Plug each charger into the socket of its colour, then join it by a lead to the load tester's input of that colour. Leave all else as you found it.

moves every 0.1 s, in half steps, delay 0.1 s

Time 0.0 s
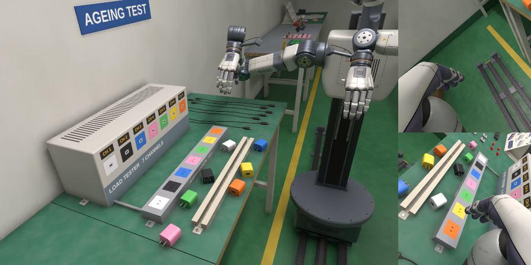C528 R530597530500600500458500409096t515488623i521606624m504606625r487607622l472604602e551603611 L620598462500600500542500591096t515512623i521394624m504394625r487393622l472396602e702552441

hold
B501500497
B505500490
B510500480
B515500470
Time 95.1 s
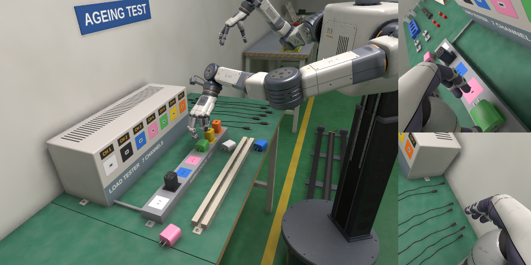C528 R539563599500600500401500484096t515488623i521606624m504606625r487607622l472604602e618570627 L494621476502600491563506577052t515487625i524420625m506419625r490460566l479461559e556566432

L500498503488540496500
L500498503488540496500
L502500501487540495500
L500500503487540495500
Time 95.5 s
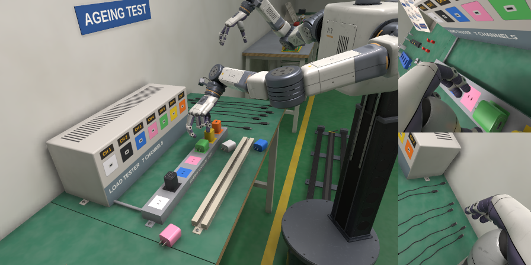C528 R539563599500600500401500484096t515488623i521606624m504606625r487607622l472604602e618570627 L494620477502598482582509557054t515488625i524419625m506419625r490460566l479461560e555563429

L500500503487540495500e499482479
L502498504488540496500
L503498502488540496500
L502500501487540495500
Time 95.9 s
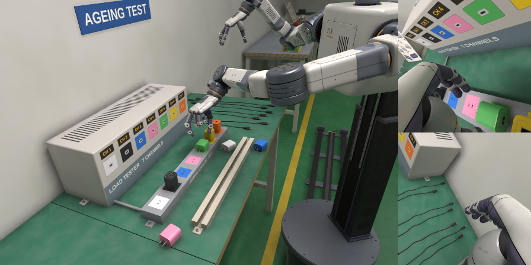C528 R539563599500600500401500484096t515488623i521606624m504606625r487607622l472604602e618570627 L494620477499596473594510532054t515488625i524419625m506419625r490460566l479461560e555560425

L502500501487540495500
L500500503487540495500
L500498503488540496500e500482480
L502498504488540496500
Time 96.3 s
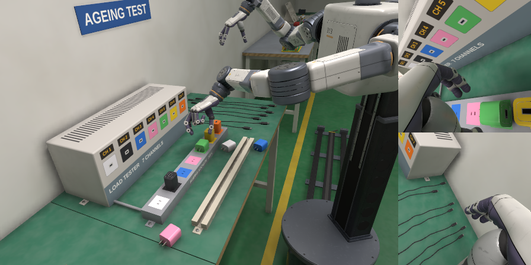C528 R539563599500600500401500484096t515488623i521606624m504606625r487607622l472604602e618570627 L494620477494593465600508504054t515488625i524419625m506419625r490460566l479461560e555558421

L503500502487540495500
L503500500487540495500
L502500501488540496500
L503504500488538496500e502484481
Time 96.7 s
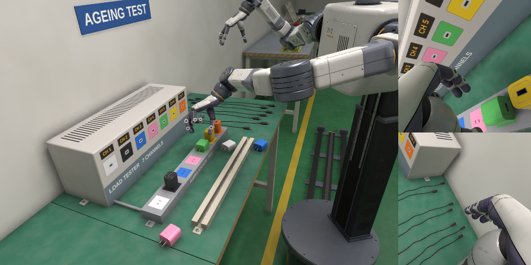C528 R539563599500600500401500484096t515488623i521606624m504606625r487607622l472604602e618570627 L494620477486590459597504476054t515488625i524419625m506419625r490460566l479461560e556555417

L503518502491530495500
L502530501494520498500
L502526501
hold
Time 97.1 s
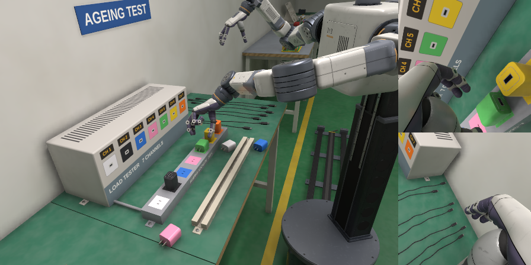C528 R539563599500600500401500484096t515488623i521606624m504606625r487607622l472604602e618570627 L494623477481588457591500459054t515488625i524419625m506419625r490460566l479461560e556554414

L498502499500500500500
hold
L500500500
L502508501
L506524502501502498500
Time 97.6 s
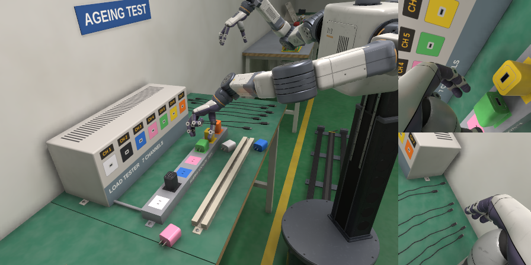C528 R539563599500600500401500484096t515488623i521606624m504606625r487607622l472604602e618570627 L494624477480588457591500458054t515488625i524419625m506419625r490460566l479461560e556555414

L509540502
L506544502500502500500
L502536501e501516508
L500528500
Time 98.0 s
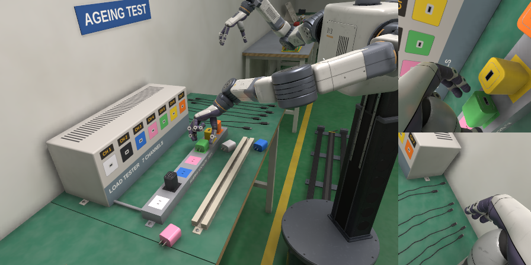C528 R539563599500600500401500484096t515488623i521606624m504606625r487607622l472604602e618570627 L495630478480588458590500457054t515488625i524419625m506419625r490460566l479461560e557559415

L500518500
hold
hold
hold
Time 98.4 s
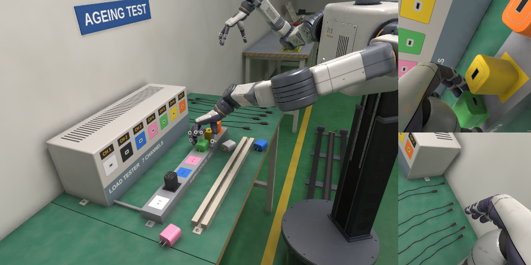C528 R539563599500600500401500484096t515488623i521606624m504606625r487607622l472604602e618570627 L495634478480588458590500457054t515488625i524419625m506419625r490460566l479461560e557560416

Lt500495500i500505500m500505500
hold
Li500505500m500505500
Lt500496500i500505500m500505500
Lt500496500i500505500m500505500
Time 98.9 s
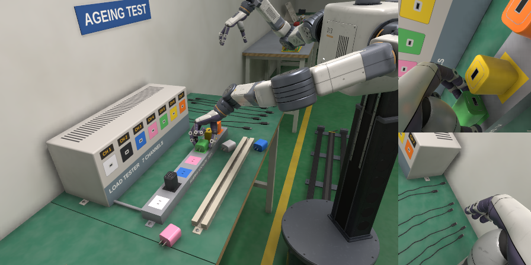C528 R539563599500600500401500484096t515488623i521606624m504606625r487607622l472604602e618570627 L495634478480588458590500457045t515484625i524424625m506423625r490460566l479461560e557560416

Lt500496500i500505500m500505500
Lt500495500i500505500m500505500
Lt500499500i500501500m500501500
Lt501487497i499505499m500505498r500500498l500500499
